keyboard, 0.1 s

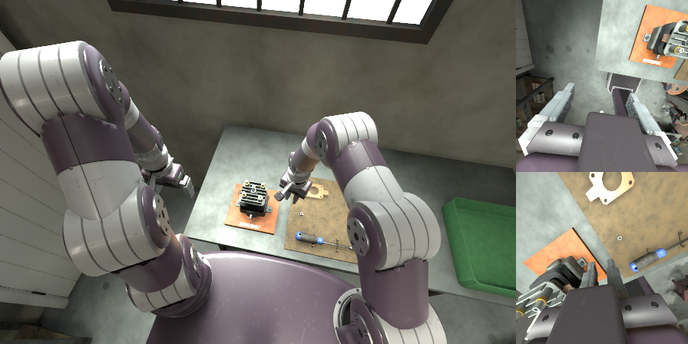R 125 787 405, 0 100 0, 84 1 -54, 20. L -250 633 346, 0 100 0, 98 0 -21, 94. Base. Camera 1722, 0 84 55, 100 0 0

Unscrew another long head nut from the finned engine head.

R> a15 r16 w4 e7
